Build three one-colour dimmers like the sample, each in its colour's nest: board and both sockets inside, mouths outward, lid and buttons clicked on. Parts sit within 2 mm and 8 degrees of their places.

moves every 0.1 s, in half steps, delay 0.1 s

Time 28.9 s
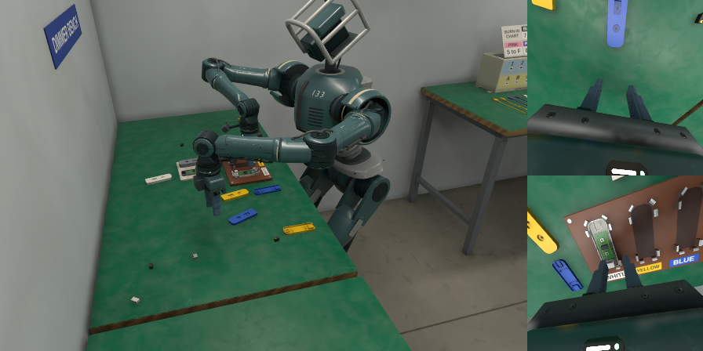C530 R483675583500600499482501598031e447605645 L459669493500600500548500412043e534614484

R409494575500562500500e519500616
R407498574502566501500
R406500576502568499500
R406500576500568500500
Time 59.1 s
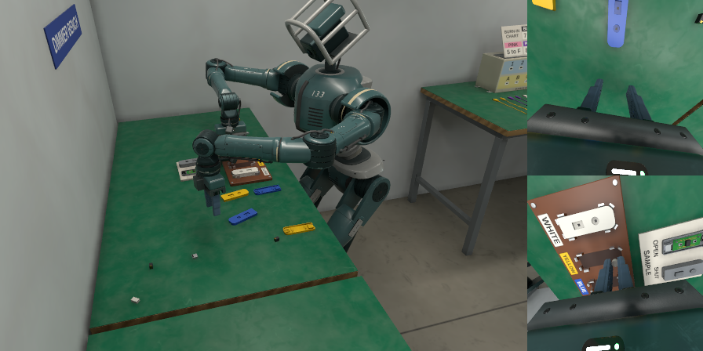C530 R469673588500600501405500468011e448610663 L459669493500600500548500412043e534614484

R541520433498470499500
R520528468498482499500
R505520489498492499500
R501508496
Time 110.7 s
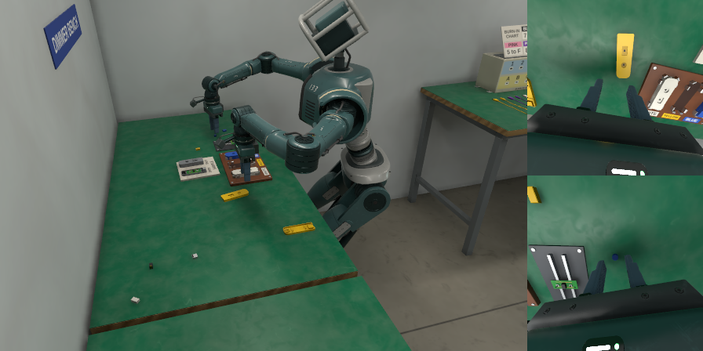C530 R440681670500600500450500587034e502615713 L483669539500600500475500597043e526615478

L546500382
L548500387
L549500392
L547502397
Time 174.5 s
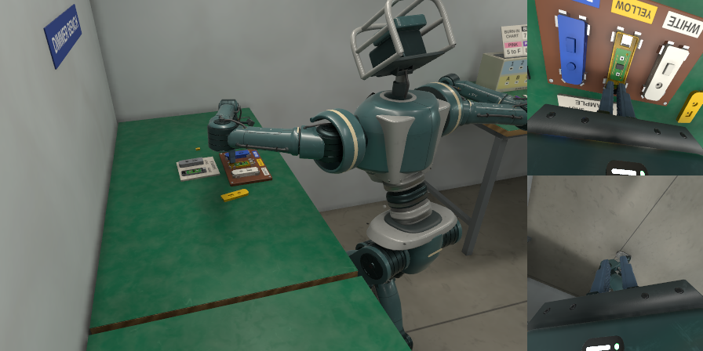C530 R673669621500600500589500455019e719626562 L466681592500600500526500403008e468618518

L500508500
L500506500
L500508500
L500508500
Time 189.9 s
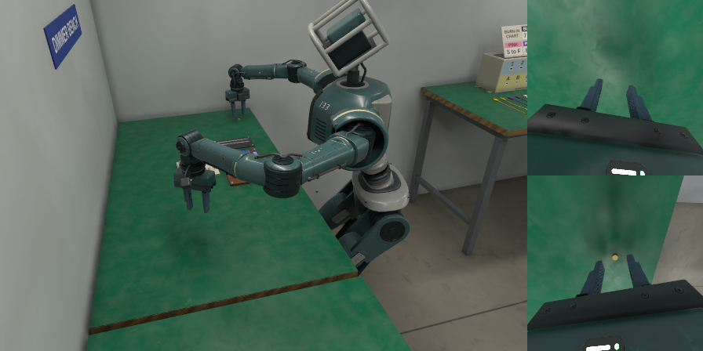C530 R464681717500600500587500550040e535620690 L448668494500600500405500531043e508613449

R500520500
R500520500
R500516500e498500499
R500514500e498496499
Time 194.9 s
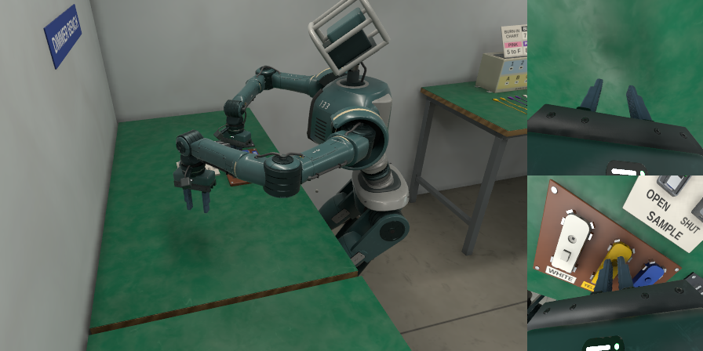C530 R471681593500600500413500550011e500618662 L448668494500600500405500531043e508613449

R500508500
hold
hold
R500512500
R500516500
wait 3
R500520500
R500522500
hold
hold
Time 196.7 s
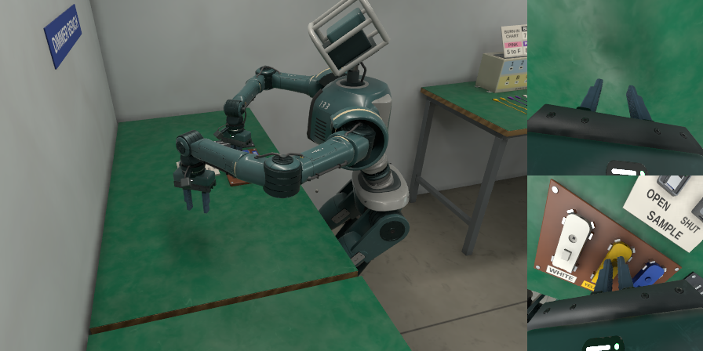C530 R471680593500600500413500550011e500618662 L448668494500600500405500531043e508613449

hold
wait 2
R498502499
R499504498
R501506498
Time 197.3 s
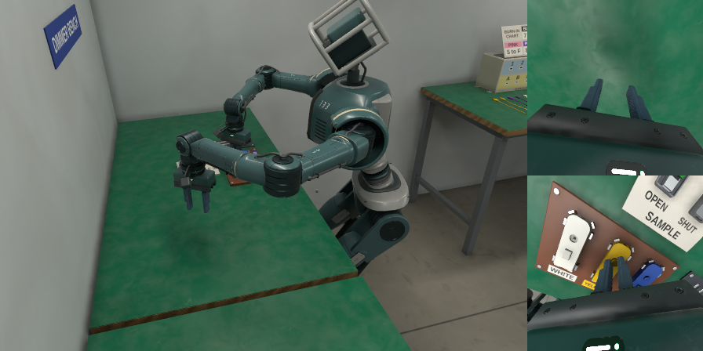C530 R471679593500600500413500550011e500618662 L448668494500600500405500531043e508613449

R500506500
R500506500
R500508500
R500508500
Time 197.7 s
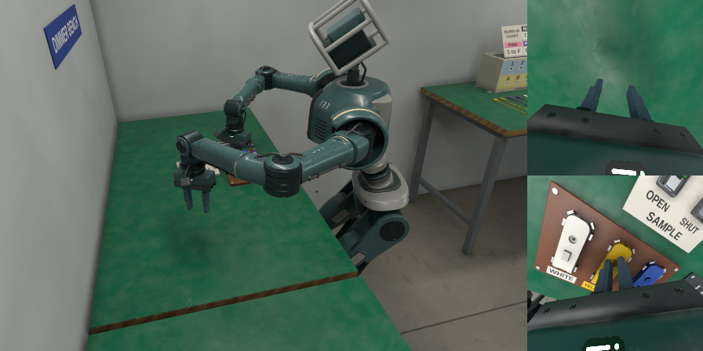C530 R471681593500600500413500550011e500618662 L448668494500600500405500531043e508613449

hold
hold
R500508500
R500512500
hold
hold
hold
R500516500
R500518500
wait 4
R500516500
R501512502
R501510502
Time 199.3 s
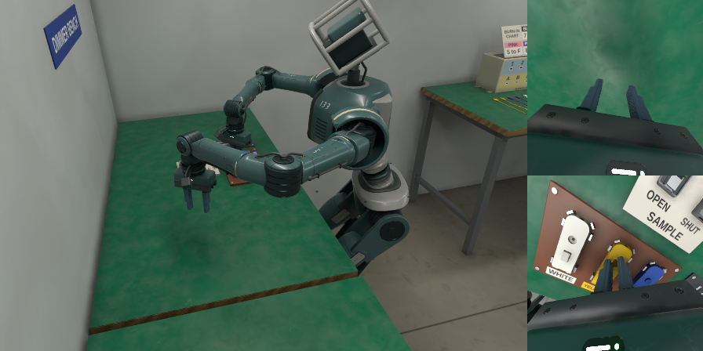C530 R471681593500600500413500550011e500619662 L448668494500600500405500531043e508613449

R501508502
hold
hold
R500508500
R501508502
R501508504
R501508502
R504508501
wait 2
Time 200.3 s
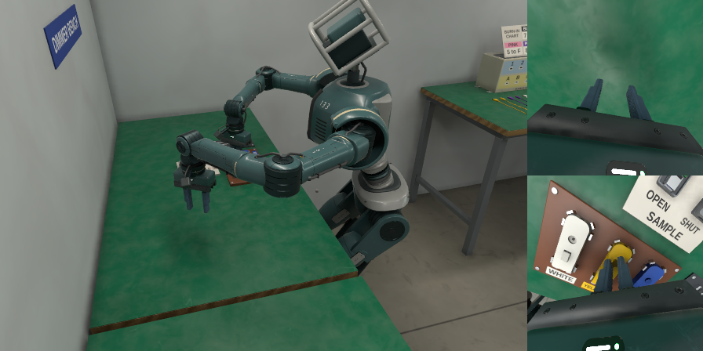C530 R471681593500600500413500550011e500619662 L448668494500600500405500531043e508613449

R502508499
R501508498
hold
R499508498
hold
R496508499
R496508501
hold
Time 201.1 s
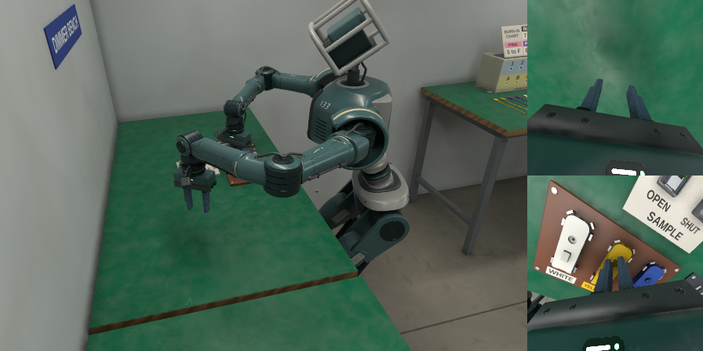C530 R471681593500600500413500550011e500619662 L448668494500600500405500531043e508613449

R498506501
R497506503
R496508505
R501508504
hold
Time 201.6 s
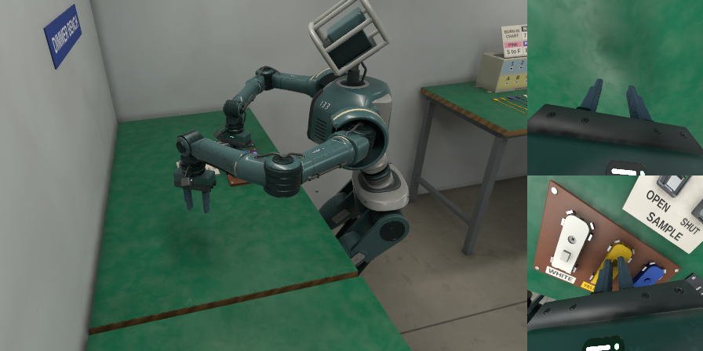C530 R471681593500600500413500550011e500619662 L448668494500600500405500531043e508613449

R503508503
R505508504
R507508504
R506508502
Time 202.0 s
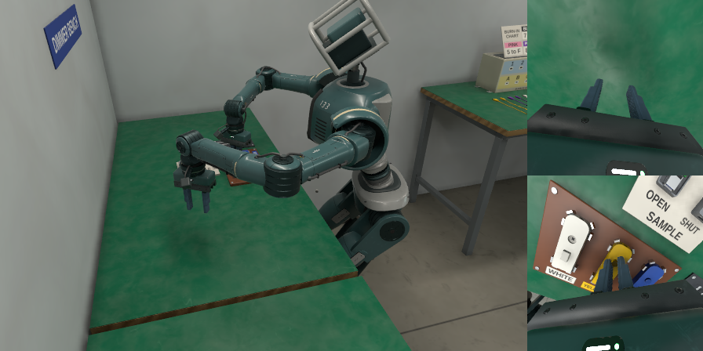C530 R471681593500600499413500550011e500619663 L448668494500600500405500531043e508613449

R505508497
hold
R506508495
R504508495
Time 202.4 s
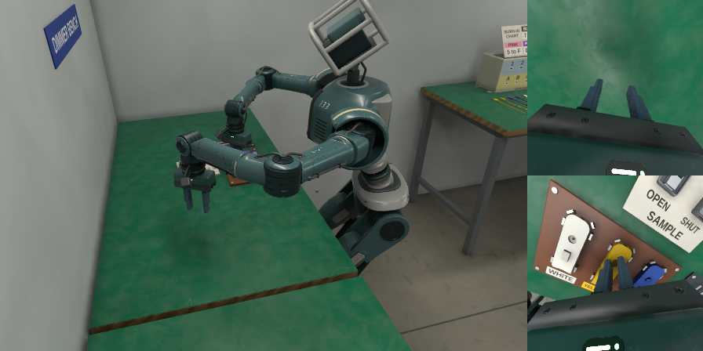C530 R471681593499600500414500550011e500619662 L448668494500600500405500531043e508613449

hold
R500508492
hold
R498508493
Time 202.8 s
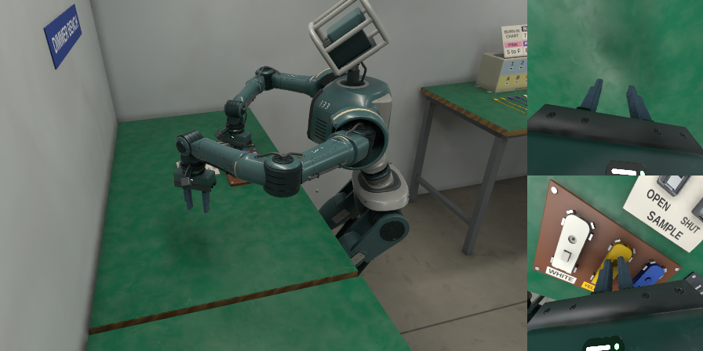C530 R471681593500600501414499550011e500619662 L448668494500600500405500531043e508613449

R496506493
R494506492
hold
R495506496
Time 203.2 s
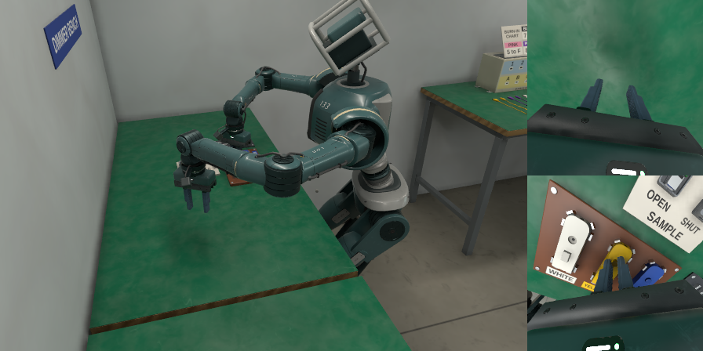C530 R471681593501600501413500550011e500619661 L448668494500600500405500531043e508613449

R496506499
R499506502
R501506502
R501506502
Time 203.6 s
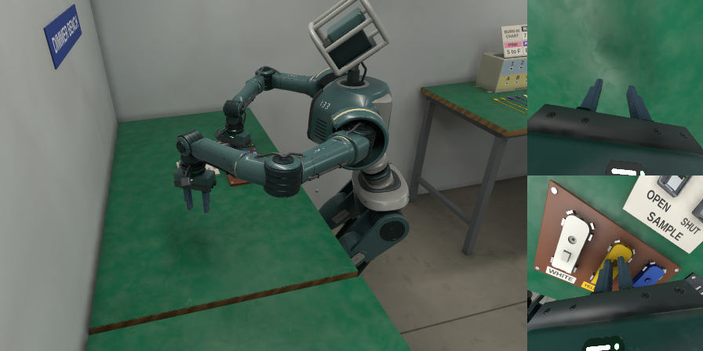C530 R471681593500600500413500550011e500619662 L448668494500600500405500531043e508613449

R503508503
hold
hold
hold
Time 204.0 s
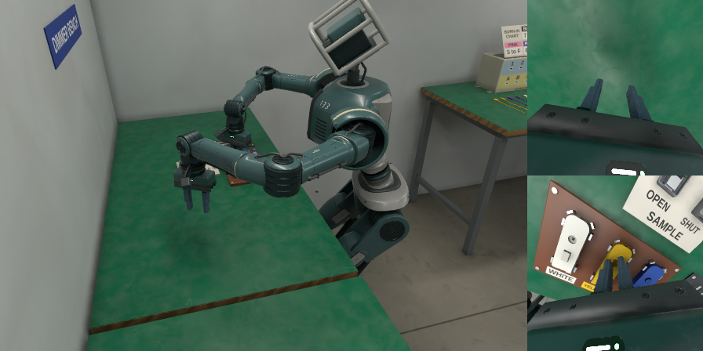C530 R471681593500600500413500550011e500619662 L448668494500600500405500531043e508613449

R503508505
hold
R505508506
hold
R507510506
R508508507
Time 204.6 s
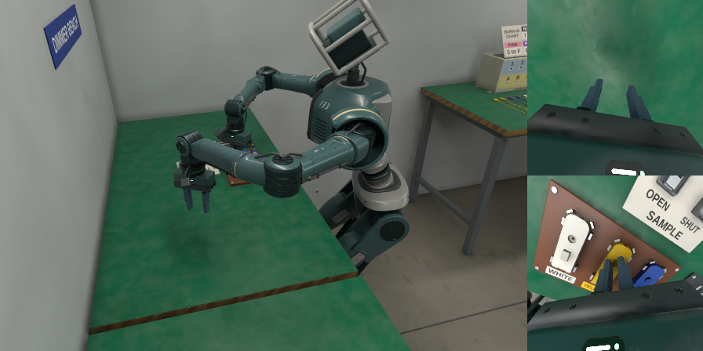C530 R471681593499600499413500550011e501619663 L448668494500600500405500531043e508613449

R509508505
R510510503
R512510502
hold
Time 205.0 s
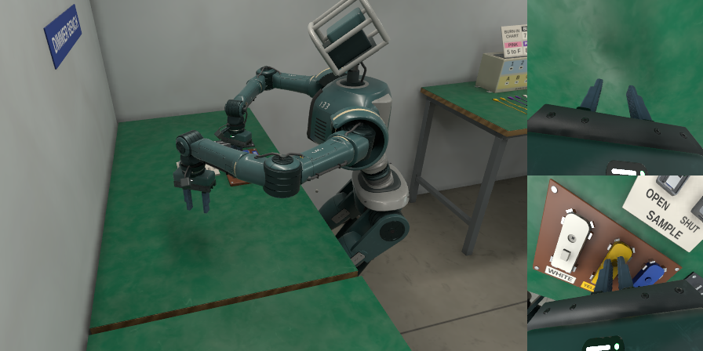C530 R471681593499600499414499550011e501619663 L448668494500600500405500531043e508613449

R513510500501500496500
R509510498
R507510498
R503508497
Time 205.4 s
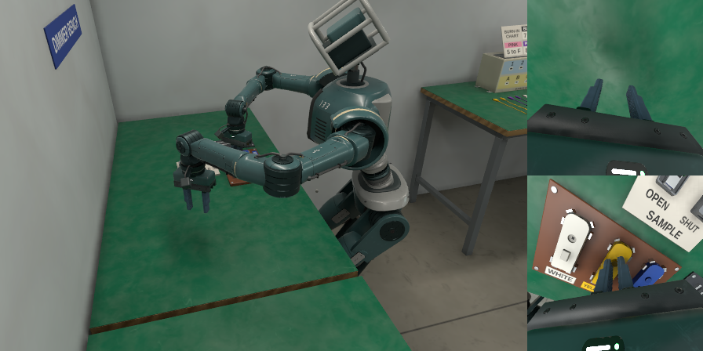C530 R471681593498600500414499550011e501619663 L448668494500600500405500531043e508613449

R501508498501498496500
R498510499
R498508501
hold
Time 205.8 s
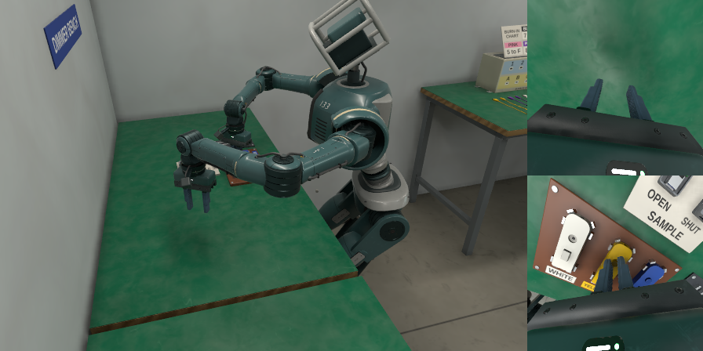C530 R471681593500600500413500549011e500619662 L448668494500600500405500531043e508613449

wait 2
R498508501
hold
R496506501
R498508501500502500500
R498508501499504502500
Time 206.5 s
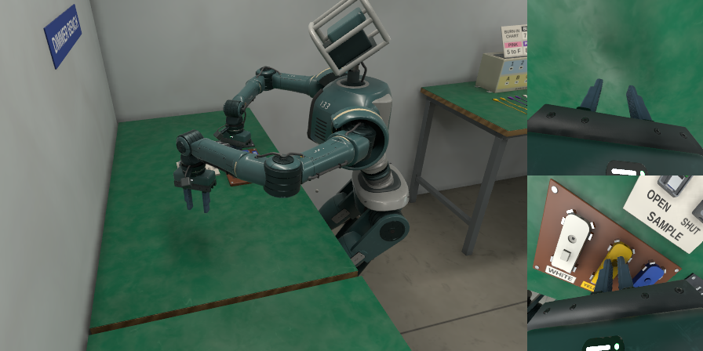C530 R471681593501600500413501549011e500619662 L448668494500600500405500531043e508613449

R498506501
R498506501500498500500
R498508501500494500500
hold
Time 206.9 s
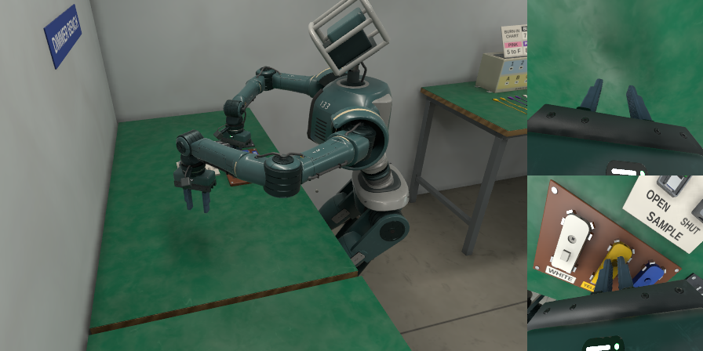C530 R471681593500600499413501549011e500619662 L448668494500600500405500531043e508613449

R498508501502502501500
R499506504502506501500
R499508502500506500500
R499508502500500500500
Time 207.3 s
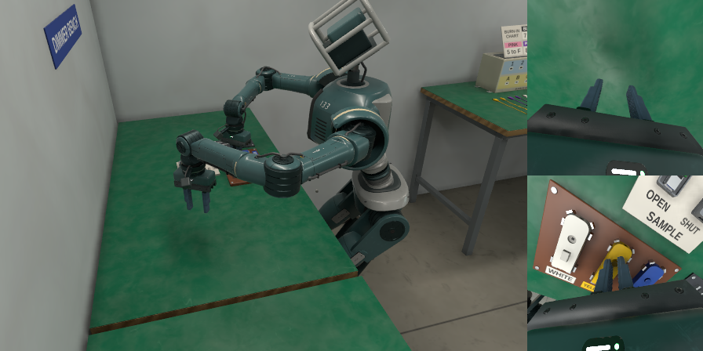C530 R471681593500600500414500550011e500619662 L448668494500600500405500531043e508613449

R499506502500494500500
hold
R502508501502500501500
R502508501502506501500
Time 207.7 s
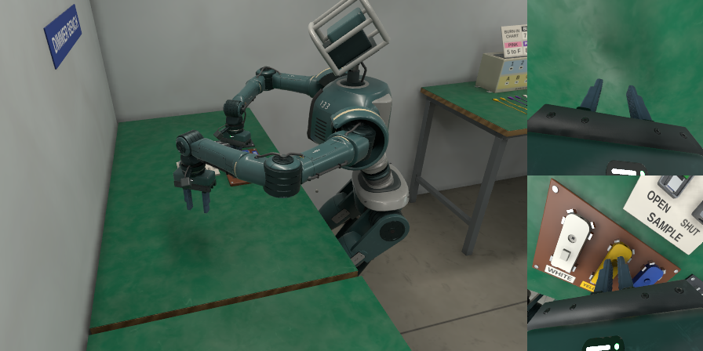C530 R471681593500600499413501548011e500619662 L448668494500600500405500531043e508613449

R502508501500506500500
R500508500500502500500
R501508498500496500500
R501506498500492500500
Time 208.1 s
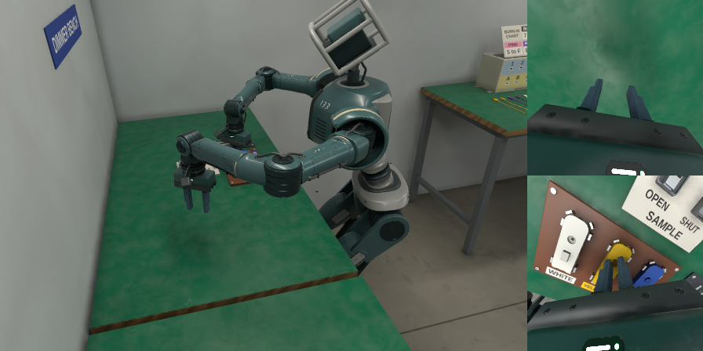C530 R471681593500600500414500550011e500619662 L448668494500600500405500531043e508613449

R500508500500496500500
R498508499500504500500
R500506500500508500500
hold
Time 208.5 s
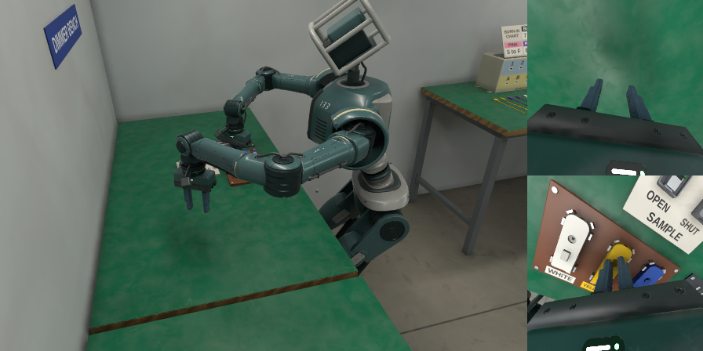C530 R471681593500600500413500550011e500619662 L448668494500600500405500531043e508613449

R498508501500498500500
R499508502500492500500
R499506502
R501506504500502500500
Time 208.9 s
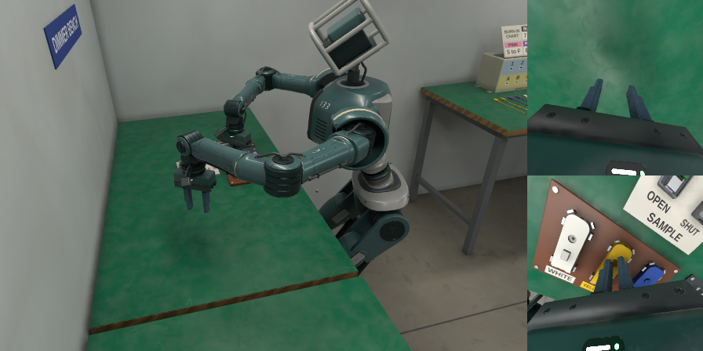C530 R471681593500600499412500548011e500619662 L448668494500600500405500531043e508613449

R501508504502508501500
R503508503
R503508503501498498500
R504508501501494498500
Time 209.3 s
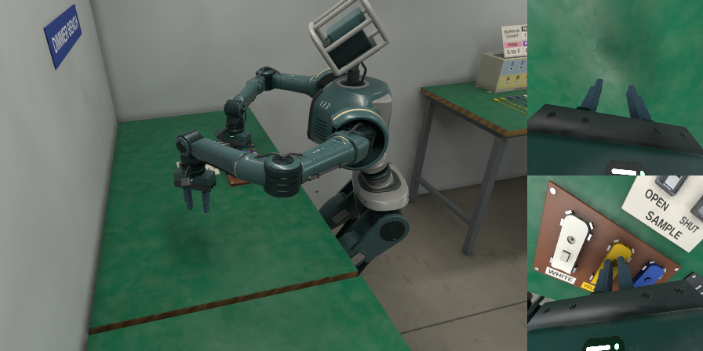C530 R471681593500600500414500551011e500619663 L448668494500600500405500531043e508613449

hold
R502506499
R503508497500504500500
R503508497500506500500
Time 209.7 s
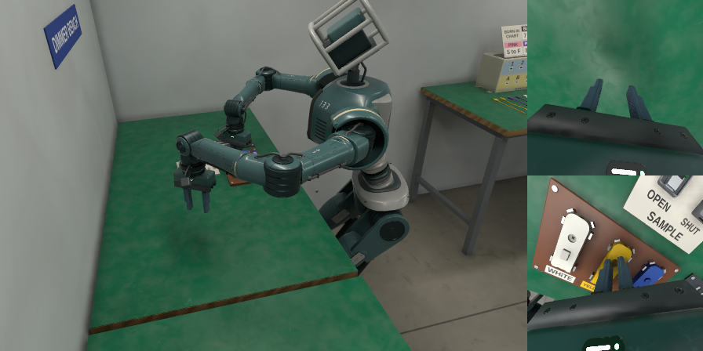C530 R471681593500600500413500549011e500619662 L448668494500600500405500531043e508613449

R499508498500502500500
R499506498501494498500
R497506495500492500500
R497506497500498500500
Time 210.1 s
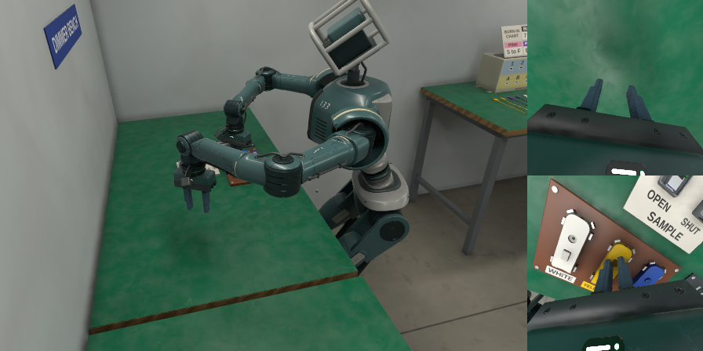C530 R471681593500600500413500549011e500619662 L448668494500600500405500531043e508613449

R496508499500506500500
R496506501500508500500
hold
R494506500499496502500
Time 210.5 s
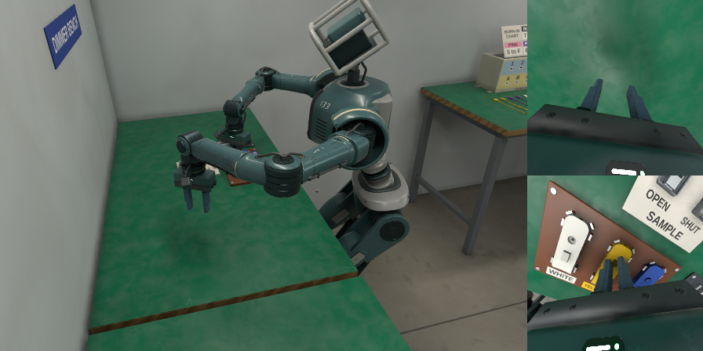C530 R471681593501600500414500551011e500619662 L448668494500600500405500531043e508613449

R495506503499492502500
R496506505
R498506506500504500500
R498508506500508500500
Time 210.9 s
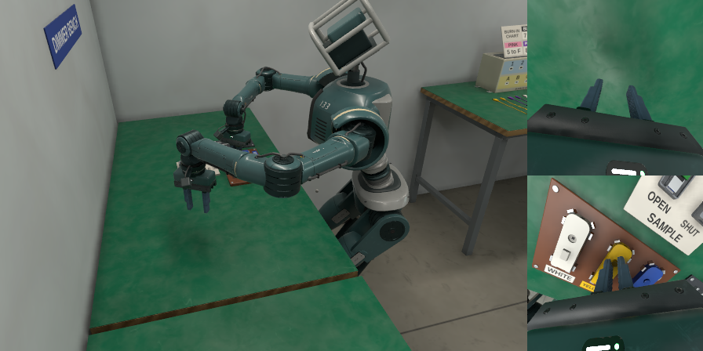C530 R471681593500600499412501548011e500619662 L448668494500600500405500531043e508613449

hold
R503508505502500501500
R503506505502494501500
R505508506
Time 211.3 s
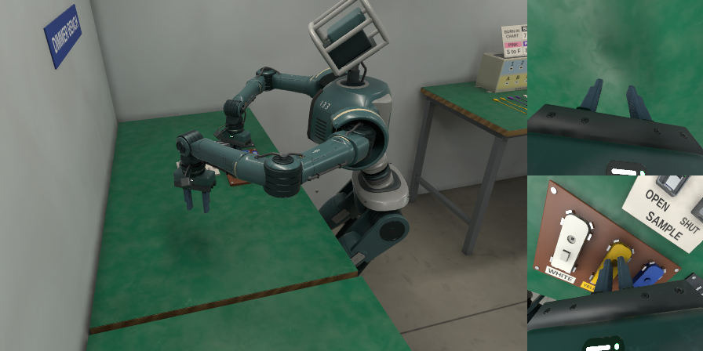C530 R471681593500600499413501550011e501619663 L448668494500600500405500531043e508613449

R505508504502502501500
R506508502502506501500
R504508501501506498500
R504508499501500498500
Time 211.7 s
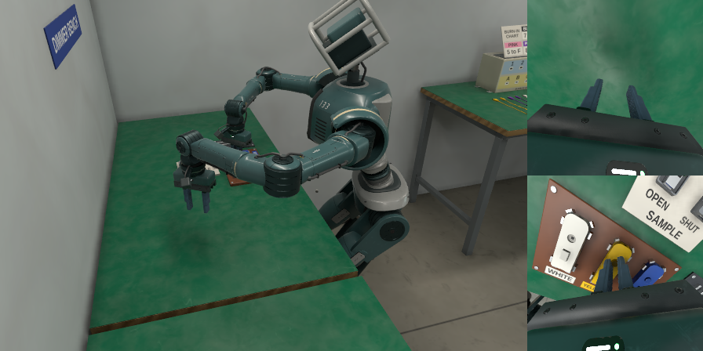C530 R471681593499600499414500551011e501619663 L448668494500600500405500531043e508613449

R505508497502494499500
R504508495502494499500
R504508495501498498500
R504508495499504498500
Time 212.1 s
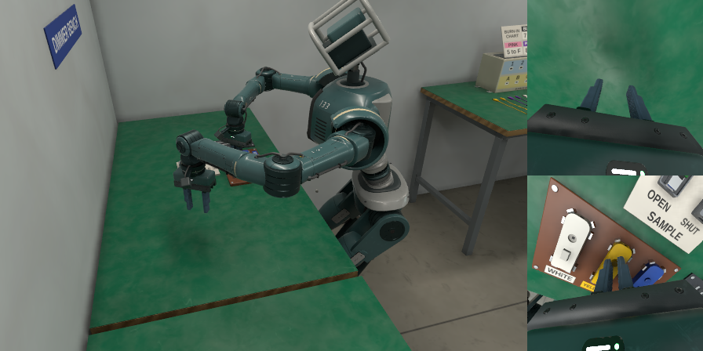C530 R471681593499600500413499549011e500619662 L448668494500600500405500531043e508613449

R502506494498506499500
R500506494500502500500
R498506493500496500500
R497508495498492499500
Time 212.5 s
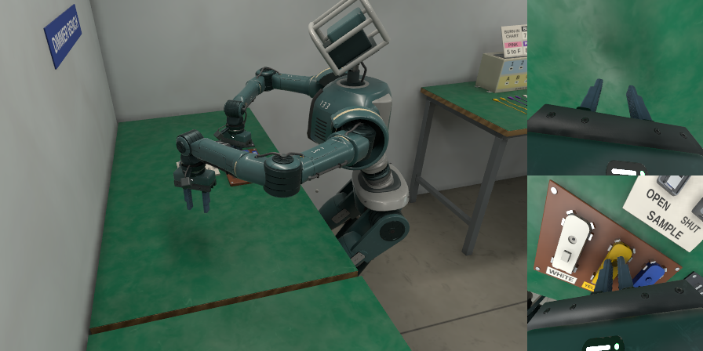C530 R471681593500600501414500550011e500619662 L448668494500600500405500531043e508613449

R495506496498496499500
R495506496498504499500
R497506497499508502500
R498506499499504502500
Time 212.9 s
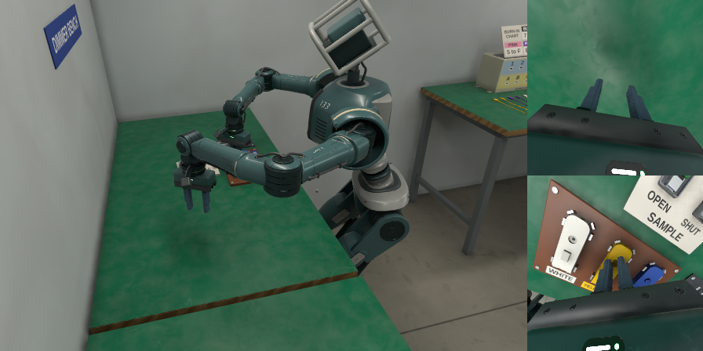C530 R471681593501600500413501550011e500620662 L448668494500600500405500531043e508613449

R498506501500496500500
R498506501500494500500
R498506499
R499506502499502502500
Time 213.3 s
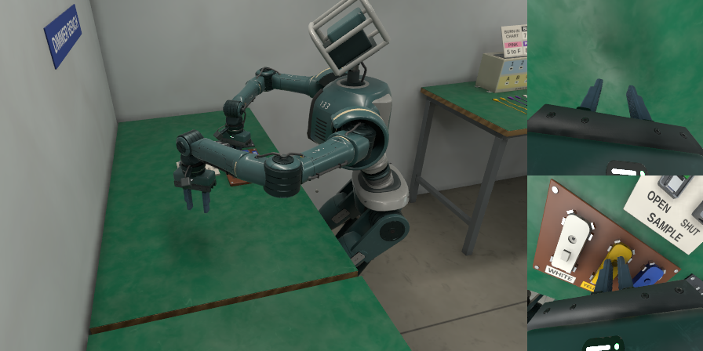C530 R471681593500600500413500549011e500620662 L448668494500600500405500531043e508613449

R499506502500506500500
hold
R499508502500498500500
R499508502500494500500
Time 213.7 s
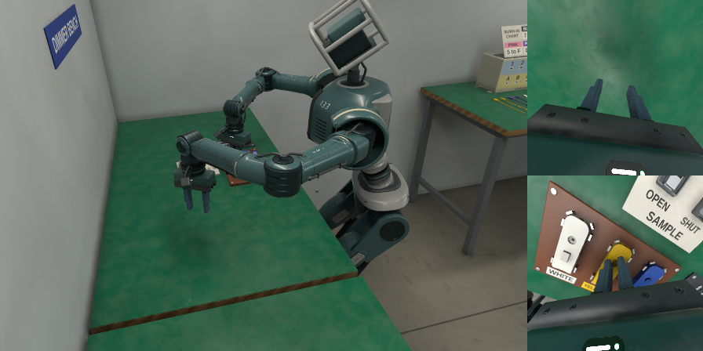C530 R471681593500600500414501550011e500620662 L448668494500600500405500531043e508613449

R501508502
R501508504502500501500
R501506502502506501500
hold
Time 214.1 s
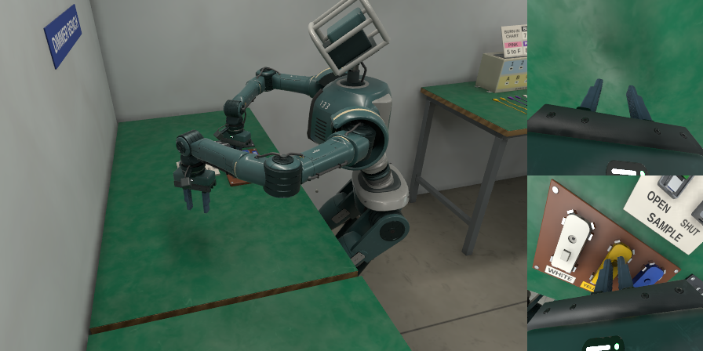C530 R471681593500600500413500549011e500620662 L448668494500600500405500531043e508613449

R501508504500500500500
R501508502500494500500
R499508502
hold
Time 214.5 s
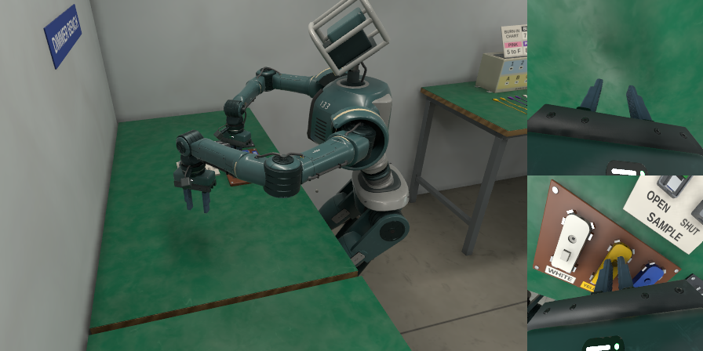C530 R471681593500600499413500549011e501620663 L448668494500600500405500531043e508613449

R501508504502504501500
R499508504502508501500
R499508504501504498500
R499508504501496498500
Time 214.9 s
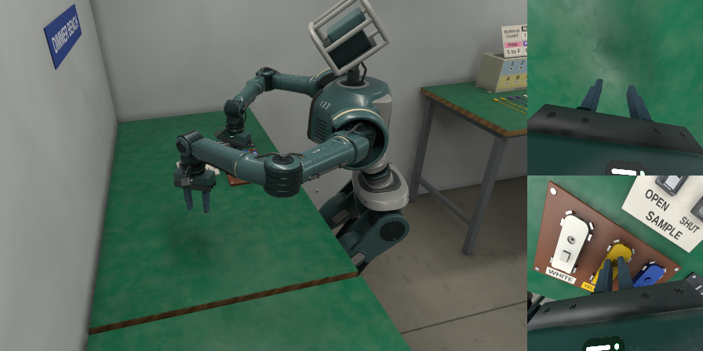C530 R471681593500600500414500551011e500620663 L448668494500600500405500531043e508613449

R501506504502492501500
R501508504502496501500
hold
R501508504500502500500
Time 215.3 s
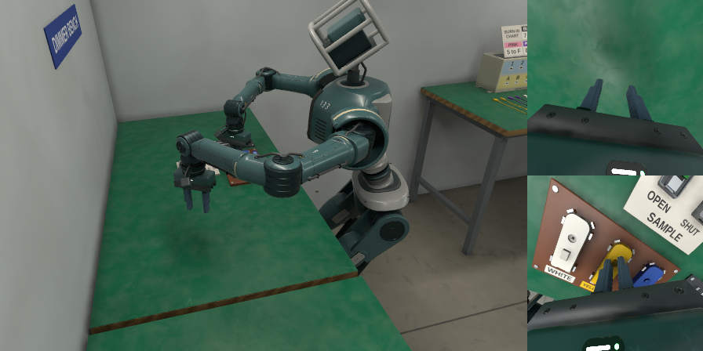C530 R471681593500600499412500548011e501620663 L448668494500600500405500531043e508613449

hold
hold
R501508504504502499500
R499506504504502499506
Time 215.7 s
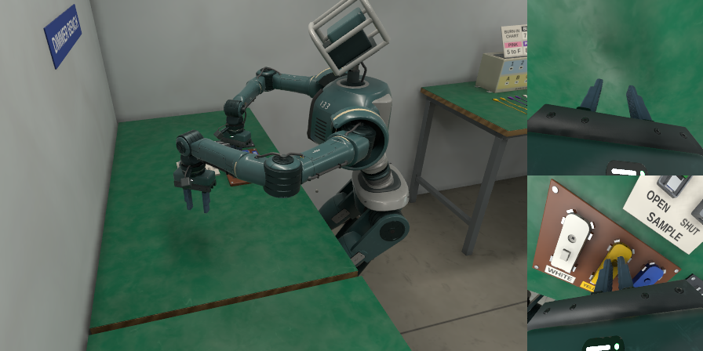C530 R471681593500600499413500549011e501620663 L448668494500600500405500531043e508613449

hold
hold
R503502503
R503496503
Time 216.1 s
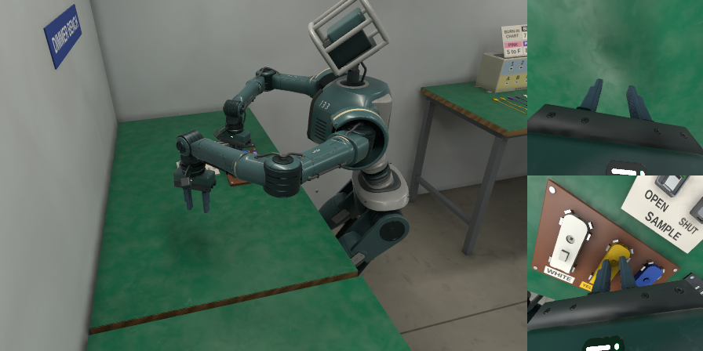C530 R470681593500600500413500550016e500620662 L448668494500600500405500531043e508613449

R502492501
R500492500
R500496500
R500498500
